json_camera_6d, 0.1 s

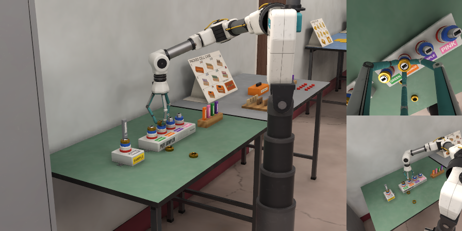R -58 31 2304, 2 96 28, 99 2 -13, 33, tips 0 -23 199, 21 12 199, -19 11 199. Base. Camera 795, -2 -96 -29
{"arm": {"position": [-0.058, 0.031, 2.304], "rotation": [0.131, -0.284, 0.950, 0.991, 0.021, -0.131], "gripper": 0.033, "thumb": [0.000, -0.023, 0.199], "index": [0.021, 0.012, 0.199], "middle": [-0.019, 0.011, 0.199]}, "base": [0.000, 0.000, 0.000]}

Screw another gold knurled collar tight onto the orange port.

{"arm": {"position": [-0.057, 0.031, 2.304], "rotation": [0.526, -0.249, 0.813, 0.850, 0.136, -0.509], "gripper": 0.019, "thumb": [0.000, -0.007, 0.194], "index": [0.001, 0.001, 0.192], "middle": [0.001, -0.001, 0.191]}, "base": [0.000, 0.000, 0.000]}
